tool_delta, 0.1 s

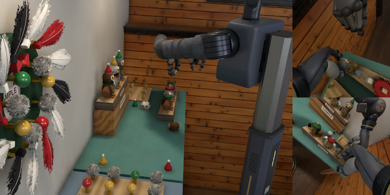R 324 568 1931, 0 100 0, -100 0 -4, 14, tips 14 26 125, 15 68 125, 6 43 74, -10 41 66, -21 39 59. L 191 606 1983, 2 100 -3, -69 0 -73, 36, tips 15 -20 124, 24 -71 126, 6 -71 125, -10 -43 56, -22 -42 51. Base. Camera 775, 2 37 93, 100 -5 0

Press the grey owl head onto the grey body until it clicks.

R501501499500500500501t500501500i500500500m500500499r500500500l500500499 L498499501500499502486t501483497i499509498m500509498r500500500l500500500
